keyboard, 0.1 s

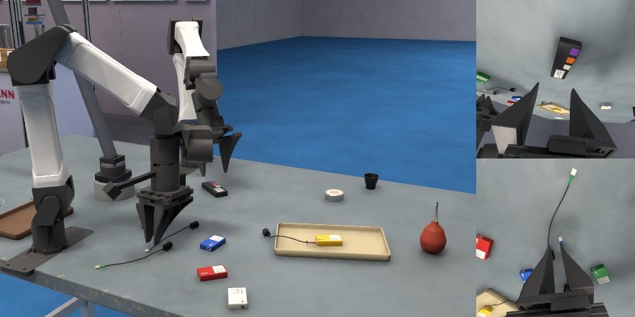R -169 447 952, -2 100 -7, -86 2 51, 17. L -63 416 1283, 24 87 -43, 88 -1 48, 59. Camera 479, 0 29 96, 100 0 0

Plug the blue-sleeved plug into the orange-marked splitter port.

R> a3 r2 w1 e2 l1
